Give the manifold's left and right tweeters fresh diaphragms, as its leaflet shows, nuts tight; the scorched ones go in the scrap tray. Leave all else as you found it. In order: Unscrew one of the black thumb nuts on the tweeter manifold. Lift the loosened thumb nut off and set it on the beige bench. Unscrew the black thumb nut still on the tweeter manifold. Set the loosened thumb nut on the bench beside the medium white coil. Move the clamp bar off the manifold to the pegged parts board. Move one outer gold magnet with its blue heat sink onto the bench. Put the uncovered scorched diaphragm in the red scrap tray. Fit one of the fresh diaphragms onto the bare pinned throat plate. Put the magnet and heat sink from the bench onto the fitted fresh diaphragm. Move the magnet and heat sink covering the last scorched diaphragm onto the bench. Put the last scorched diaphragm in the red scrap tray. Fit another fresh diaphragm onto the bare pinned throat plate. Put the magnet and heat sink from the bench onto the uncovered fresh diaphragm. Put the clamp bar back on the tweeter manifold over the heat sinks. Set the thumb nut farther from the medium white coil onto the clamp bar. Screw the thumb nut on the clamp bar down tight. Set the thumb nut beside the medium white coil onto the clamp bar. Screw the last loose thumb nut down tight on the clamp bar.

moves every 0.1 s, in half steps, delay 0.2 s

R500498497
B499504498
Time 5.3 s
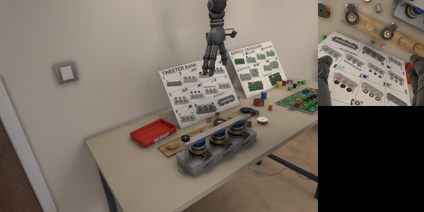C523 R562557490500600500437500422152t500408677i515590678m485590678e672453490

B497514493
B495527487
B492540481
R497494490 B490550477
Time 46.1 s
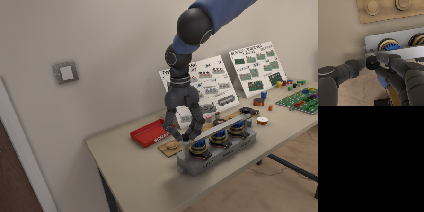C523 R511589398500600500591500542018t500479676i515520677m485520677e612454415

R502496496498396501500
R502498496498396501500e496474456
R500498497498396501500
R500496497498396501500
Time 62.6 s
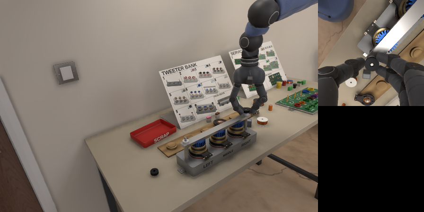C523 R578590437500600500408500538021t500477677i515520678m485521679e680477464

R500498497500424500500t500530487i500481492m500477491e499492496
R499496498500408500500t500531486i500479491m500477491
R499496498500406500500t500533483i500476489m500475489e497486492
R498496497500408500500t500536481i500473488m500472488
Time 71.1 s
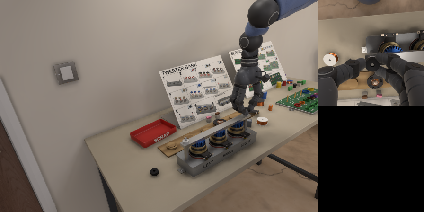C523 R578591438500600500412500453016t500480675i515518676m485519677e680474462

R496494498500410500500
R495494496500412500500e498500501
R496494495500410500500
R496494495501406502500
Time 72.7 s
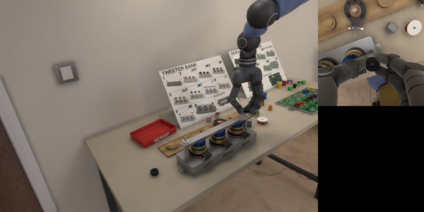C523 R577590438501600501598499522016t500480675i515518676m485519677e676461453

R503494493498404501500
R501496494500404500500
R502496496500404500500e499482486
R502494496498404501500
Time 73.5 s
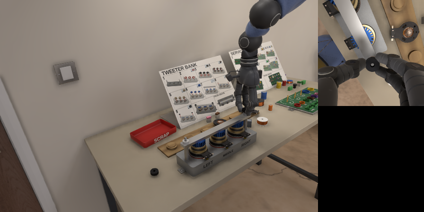C523 R577590437500600500487500599016t500480675i515518676m485519677e675452446

hold
Rt500523489i500483493m500481492e504512512
Rt500506498i500496499m500495499e507520520
Rt500499500i500501500m500501500e508524521
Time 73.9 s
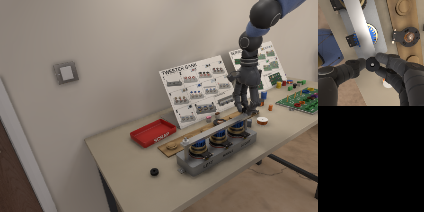C523 R577590437500600501484499599016t500480675i515518676m485519677e675451445

R500496497500508500500t500498500i500502500m500502500
R499498496500542500500t500498500i500503500m500503500
R498496497500576500500t500496500i500506500m500506500
R499498498500592500500t500494500i500507500m500506500
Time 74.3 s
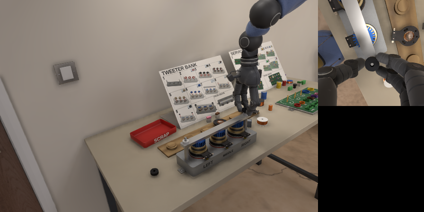C523 R577590437500600501498499600022t500477675i515521677m485523678e677456449

R499498498500596500500t500495501i500506501
R499498498502598499500e498524518
R498498497502596499500
R498498497500596500500t500499500e501520514
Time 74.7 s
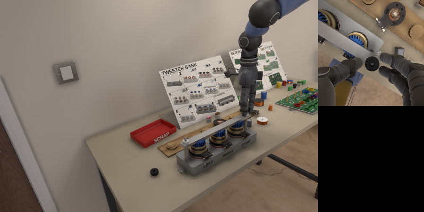C523 R577590437500600501565500576034t500471676i515528678m485528678e677461453

R499498498500596500500
R499498498500596500500
R499498498502596499500e502520513
R502498499502596499500
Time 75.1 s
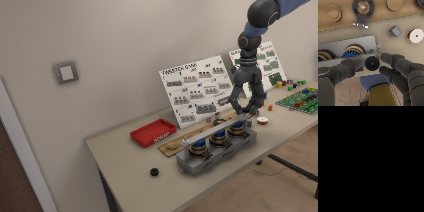C523 R577590437500600500598500522035t500470676i515528678m485529678e678464456

R500496497500596500500e502520513
R502496499500596500500
R500498500500596500500
R502498499502594499500e501520512
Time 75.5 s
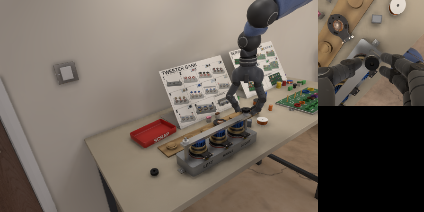C523 R577590438500600500587500451036t500470676i515528678m485529678e678468458

R502498499502592499500e500500500
R499496496500590500500e502500499
R499496496500592500500
R503498498500594500500e505520514
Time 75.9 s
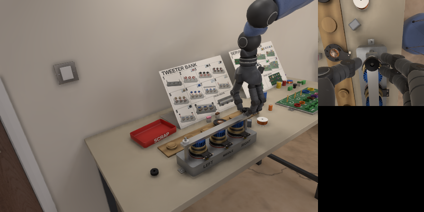C523 R577590438500600500525500403036t500470676i515528678m485529678e679470460

R502498499500594500500
R503498498500594500500e504520512
R502498496500592500500
R499496496500592500500e501518509
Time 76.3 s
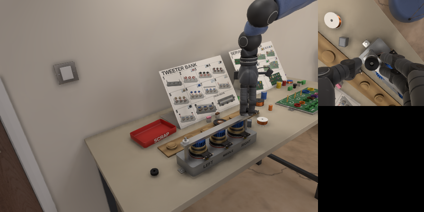C523 R578590438500600500463500407036t500470676i515528678m485529678e680473462

R501498494500592497500
R501498494500592500500e501518509
R499498496500592500500
R502496496500592500500
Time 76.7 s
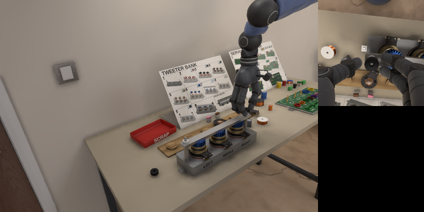C523 R578590438500600500408500461036t500470676i515528678m485529678e680477464

R500498497500592500500e503516508
R499498496500592500500
R499498496502568499500
R499498496502530499500
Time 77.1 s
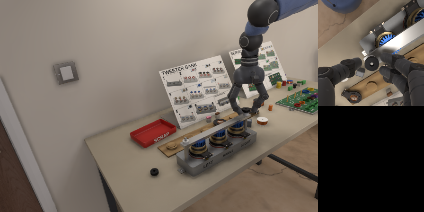C523 R578590437499600500405500530036t500470676i515528678m485529678e681480466

R499496496500506500500
hold
hold
hold
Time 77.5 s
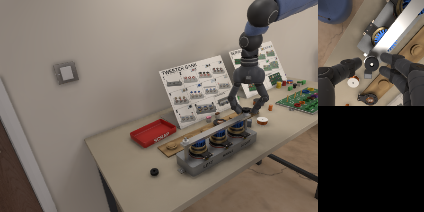C523 R578590437500600500410500543036t500470676i515528678m485529678e680481466

Rt500504500i500495500m500496500e502492496
R499498498t500511500i500488500m500489500e501482492
Rt500511500i500488500m500489500e501482492
Rt500503499i500497499m500498499e501484492
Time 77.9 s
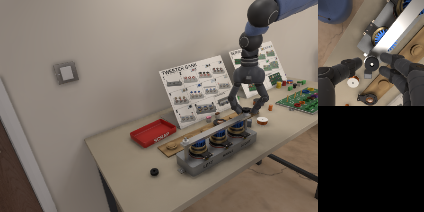C523 R578590437500600500410500543032t500472676i515526678m485527678e680480465

Rt500514494i500490495m500491496
R500498497500492500500t500527486i500480490m500481491
R499498498500458500500t500535480i500472487m500474488
R499496498500424500500t500534481m500475489e501490494
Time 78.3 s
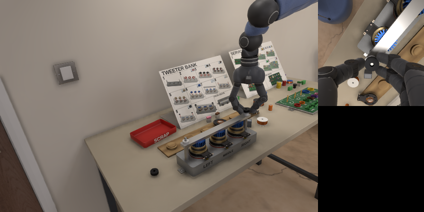C523 R578590437500600500409500541018t500479675i515519677m485519676e680476463

R499494498500408500500t500534481m500474489
R497494500500406500500t500534482e500486493
R497494500500406500500
R497494500500406500500e500486493
